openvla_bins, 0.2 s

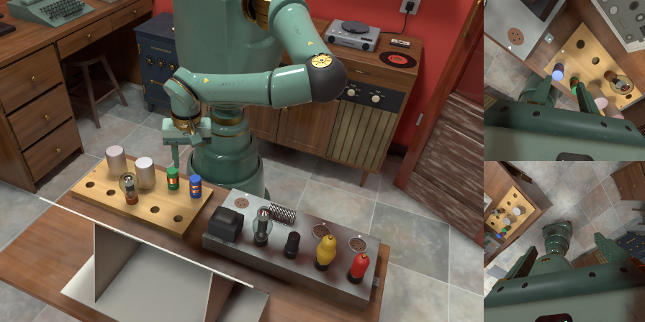R -449 -495 993, -6 75 66, -65 -53 55, 110. L -133 3 954, -5 75 65, -99 3 -11, 48. Base. Camera 768, 6 -75 -66

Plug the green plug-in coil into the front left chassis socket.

128 128 128 128 128 128 255 103 126 154 129 126 126 111 128 128 128
